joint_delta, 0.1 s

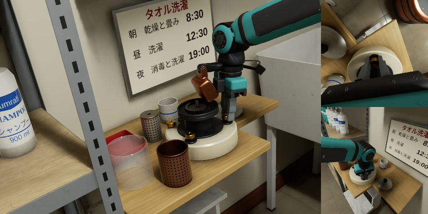R joints 3 1 110 8 66 -74, 657 -6 74, 6 12 -99, -92 38 0, 23. Camera 59 667 518, 74 -54 -40, -64 -75 -16

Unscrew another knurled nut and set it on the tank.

R502518480502544199492
